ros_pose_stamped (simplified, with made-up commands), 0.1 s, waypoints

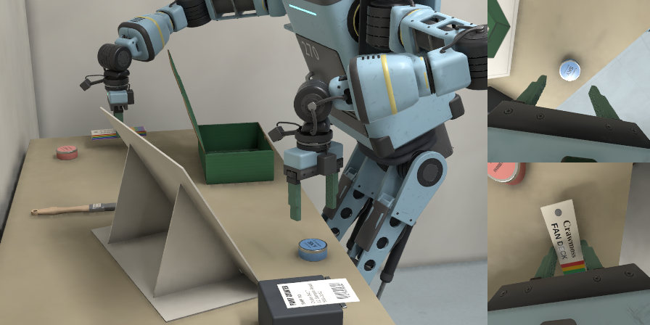R 564 -343 44, 1 -1 -100, -7 -100 1, 45. L 324 486 103, 0 3 -100, -93 -36 -1, 82. Base. Camera 861 1741 671, -29 -90 -33, -95 31 -1
right_pose: {position: {x: 0.5637, y: -0.3433, z: 0.0441}, orientation: {x: 0.999, y: -0.035, z: 0.005, w: 0.003}}
right_gripper: {position: 0.0446}
left_pose: {position: {x: 0.3244, y: 0.4862, z: 0.1026}, orientation: {x: -0.825, y: 0.565, z: 0.009, w: 0.010}}
left_gripper: {position: 0.0820}
base: {forward: 0.0000, left: 0.0000, turn_left: 0.000}

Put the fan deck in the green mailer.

right_pose: {position: {x: 0.5314, y: -0.3478, z: 0.1108}, orientation: {x: 0.999, y: -0.035, z: 0.004, w: 0.004}}
right_gripper: {position: 0.0401}
left_pose: {position: {x: 0.3243, y: 0.4859, z: 0.1028}, orientation: {x: -0.828, y: 0.560, z: 0.011, w: 0.011}}
base: {forward: -0.0001, left: 0.0001, turn_left: 0.000}
